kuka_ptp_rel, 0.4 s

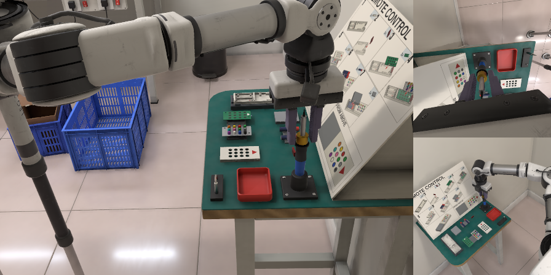R joints 56 110 -94 89 -70 87 114, 781 -98 126, 0 0 -100, -99 -14 0, 28. Torso joints 555. Base. Camera 669 -721 570, -7 81 -58, 100 4 -7

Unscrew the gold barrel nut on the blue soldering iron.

PTP_REL {A1 0.02, A2 0.05, A3 0.01, A4 0.09, A5 -0.01, A6 -0.03, A7 0.36}
GRIP(0.0)
